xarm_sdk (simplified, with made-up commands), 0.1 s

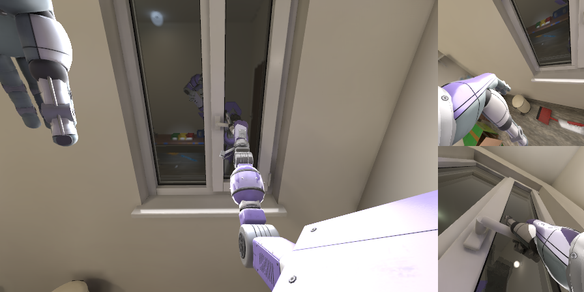R 562 -637 1307, 80 -61 3, -13 -12 98, 0, tips 65 96 78, 22 38 59, 5 42 53, -12 42 53. L 348 -58 1412, 0 0 -100, -100 0 0, 96, tips 15 12 123, 21 -106 124, 4 -106 125, -13 -107 122. Camera 104 -64 1442, 66 -68 -32, -72 -70 0
right.set_servo_cartesian([561.6, -637.2, 1307.4, 88.1, -10.3, 53.1])
right.set_gripper_position(0)
right.move_thumb(65.1, 95.9, 78.4)
right.move_index(21.7, 38.4, 58.6)
right.move_middle(4.9, 41.9, 52.9)
right.move_ring(-12.1, 42.2, 53.1)
left.set_servo_cartesian([347.6, -58.5, 1411.6, -180.0, -0.2, -89.9])
left.set_gripper_position(850)
left.move_thumb(15.0, 12.0, 123.1)
left.move_index(21.1, -105.6, 124.2)
left.move_middle(4.0, -106.2, 125.3)
left.move_ring(-12.5, -106.9, 121.5)

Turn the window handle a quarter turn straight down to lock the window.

right.set_servo_cartesian([571.3, -636.1, 1282.6, 87.2, -19.8, 52.3])
right.move_thumb(63.8, 95.6, 80.2)
right.move_index(22.0, 40.0, 58.0)
right.move_middle(5.1, 43.0, 53.0)
right.move_ring(-12.0, 41.7, 49.5)
left.set_servo_cartesian([350.5, -60.6, 1411.8, -180.0, -0.1, -89.9])
